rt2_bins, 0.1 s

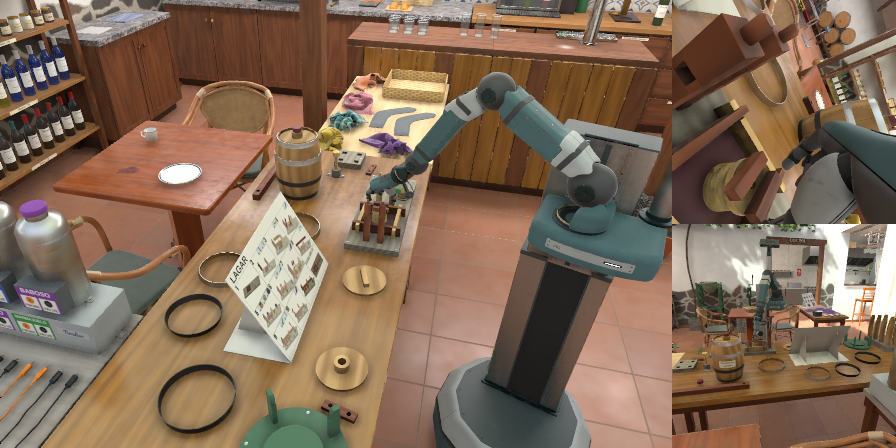R -32 -632 113, -35 -13 -93, 32 -95 1, 44, tips 15 6 124, 15 87 125, 7 44 73. Base. Camera 1312 29 1049, -69 -44 -57, -54 84 0

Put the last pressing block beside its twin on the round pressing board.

0 128 128 132 128 128 128 137 128 128 128 128 128 128 128 128 128 128 128 128
